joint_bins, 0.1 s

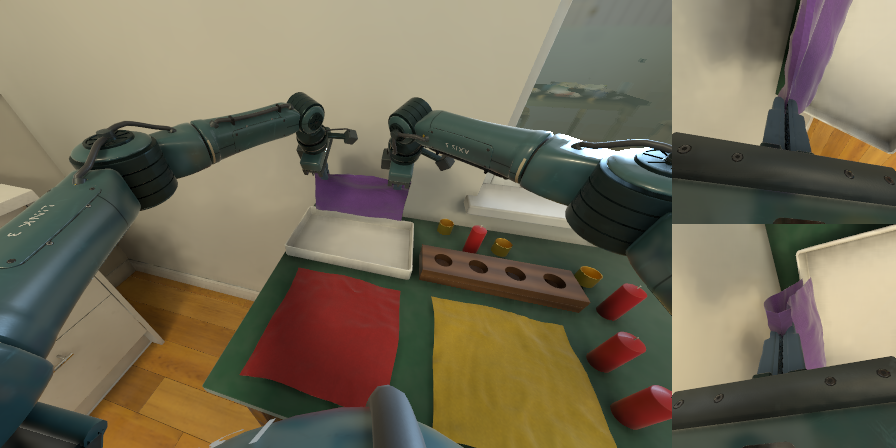R joints 97 5 -96 51 -105 72 -35, 682 -39 178, 49 -4 -87, -87 8 -50, 2. L joints 95 22 -92 58 78 -67 -56, 702 160 178, 50 -5 -87, -86 6 -50, 2. Torso joints 314. Base. Camera 114 16 484, 77 15 -62, 19 -98 0

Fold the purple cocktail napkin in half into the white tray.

128 128 128 128 128 128 128 0 128 128 128 128 128 128 128 12 128 128 128 128
